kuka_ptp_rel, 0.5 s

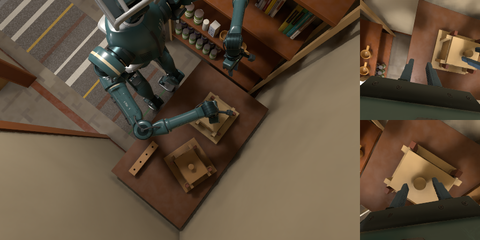R joints 83 23 -85 83 -102 72 15, 561 -33 132, 24 24 -94, 71 -71 0, 62. L joints 96 49 -87 113 -101 84 -116, 488 183 217, 34 -4 -94, 0 -100 4, 32. Torso joints 405. Base. Camera 502 -287 1152, -8 10 -99, 78 62 0

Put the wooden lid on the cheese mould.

R: PTP_REL {A1 5.75, A2 10.01, A3 3.64, A4 20.24, A5 4.09, A6 7.71, A7 9.99}
L: PTP_REL {A1 -0.02, A2 -0.01, A3 0.00, A4 -0.11, A5 0.02, A6 -0.02, A7 -0.09}
